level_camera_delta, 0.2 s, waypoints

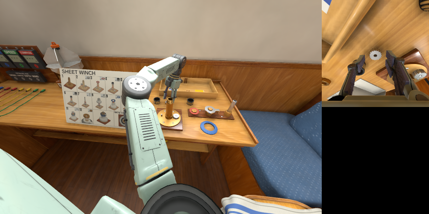R 49 451 577, -20 97 -17, 63 0 -78, 55. Base. Camera 1340, 0 67 74, 100 0 0

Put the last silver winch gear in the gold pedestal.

R501513500500500500500
